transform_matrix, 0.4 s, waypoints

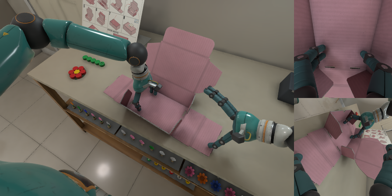R 504 -194 855, 9 88 -47, 46 38 80, 126, tips 0 -102 126, 12 101 130, -12 102 129. L 525 51 780, 1 -10 -99, -99 12 -2, 88, tips 0 53 146, 12 -51 147, -12 -53 146. Base. Camera 206 -155 1320, 49 31 -81, 48 -87 -4
right matrix: -0.881 0.464 0.092 0.504 0.294 0.384 0.876 -0.194 0.371 0.798 -0.474 0.855; gripper: 0.126; thumb: 0.000 -0.102 0.126; index: 0.012 0.101 0.130; middle: -0.012 0.102 0.129
left matrix: -0.123 -0.992 0.006 0.525 -0.987 0.122 -0.101 0.051 0.099 -0.018 -0.995 0.780; gripper: 0.088; thumb: 0.000 0.053 0.146; index: 0.012 -0.051 0.147; middle: -0.012 -0.053 0.146
base: 0.000 0.000 0.000

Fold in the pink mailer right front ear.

right matrix: -0.666 0.745 -0.029 0.516 0.366 0.361 0.858 -0.199 0.650 0.561 -0.513 0.828; thumb: 0.000 -0.102 0.125; index: 0.012 0.102 0.128
left matrix: -0.121 -0.993 0.013 0.523 -0.987 0.119 -0.107 0.052 0.104 -0.026 -0.994 0.762; gripper: 0.073; thumb: 0.000 0.048 0.147; index: 0.012 -0.052 0.147; middle: -0.012 -0.049 0.147
